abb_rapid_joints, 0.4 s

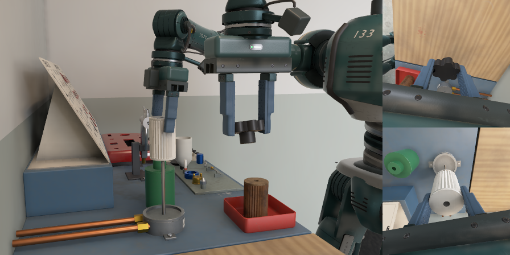R joints 94 -5 -85 43 -94 91 -145, 591 33 1109, 10 3 -99, -23 97 0, 54. L joints 121 45 -122 79 -67 86 119, 525 318 1144, -1 0 -100, 100 4 -1, 44. Torso joints 483. Base. Camera 733 782 1216, -26 -95 -15, -96 26 0
T_ROB_R: MoveAbsJ [94.3,-5.0,-85.0,43.0,-93.6,91.1,-145.5], vmax, fine, tool0;
T_ROB_R: g_MoveTo 54.2;
T_ROB_L: MoveAbsJ [121.2,45.4,-122.5,79.5,-67.0,86.0,119.5], vmax, fine, tool0;
T_ROB_L: g_MoveTo 44.0;
Set_torso [483.3];
Set_base [0.0,0.0,0.0];

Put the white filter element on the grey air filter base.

T_ROB_R: MoveAbsJ [90.8,-4.9,-86.8,43.8,-95.1,88.1,-144.9], vmax, fine, tool0;
T_ROB_R: g_MoveTo 46.1;
T_ROB_L: g_MoveTo 33.3;
